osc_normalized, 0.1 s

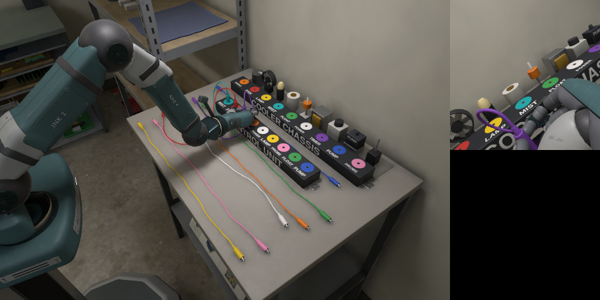R 694 242 904, 52 79 -32, 83 -56 -2, 0, tips 19 36 106, 19 57 109, 7 46 62. Base. Camera 349 -540 1537, 23 69 -69, 92 -38 -8

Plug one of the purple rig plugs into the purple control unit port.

[-0.005, 0.004, -0.013, 0.000, 0.000, 0.000, 1.00, 0.000, 0.000, 0.000, 0.000, 0.000, 0.000, 0.000, 0.000, 0.000, 0.000, 0.000, 0.000]
